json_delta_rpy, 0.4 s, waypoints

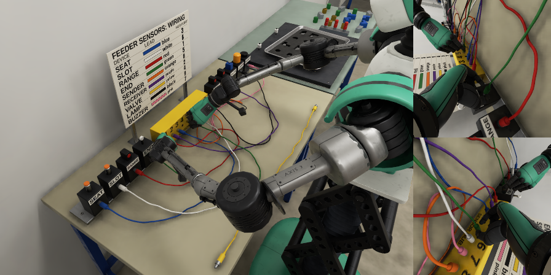R 601 31 69, 68 -18 -71, 2 97 -23, 7, tips 15 32 124, 16 63 125, 7 44 65, -10 42 57, -22 41 53. L 603 257 69, 67 11 -73, 1 99 15, 13, tips 16 -27 124, 15 -67 125, 6 -43 70, -10 -41 63, -22 -40 57. Base. Camera 55 764 840, 40 -61 -69, -84 -55 -1

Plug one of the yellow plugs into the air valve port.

{"right": {"position": {"x": -78.4, "y": -62.9, "z": 19.0}, "rotation": {"roll": 1.4, "pitch": -1.6, "yaw": -13.3}, "grip": 0.13, "thumb": {"thumb_x": 0.0, "thumb_y": -4.6, "thumb_z": 1.0}, "index": {"index_x": -1.2, "index_y": 3.3, "index_z": 1.3}, "middle": {"middle_x": -0.4, "middle_y": -0.4, "middle_z": 7.7}, "ring": {"ring_x": 0.0, "ring_y": -3.0, "ring_z": 7.2}, "little": {"little_x": 0.9, "little_y": -1.2, "little_z": 5.7}}, "left": {"position": {"x": -77.7, "y": 23.0, "z": 21.0}, "rotation": {"roll": -0.6, "pitch": -1.0, "yaw": 13.3}, "thumb": {"thumb_x": 0.2, "thumb_y": -0.3, "thumb_z": 0.0}, "index": {"index_x": -0.4, "index_y": 0.0, "index_z": 0.0}, "middle": {"middle_x": 0.1, "middle_y": -0.4, "middle_z": 3.7}, "ring": {"ring_x": 0.0, "ring_y": 0.0, "ring_z": 2.8}, "little": {"little_x": 1.0, "little_y": 0.1, "little_z": 2.2}}, "base": {"forward": 0.1, "left": 0.0, "turn_left": 0.0}}
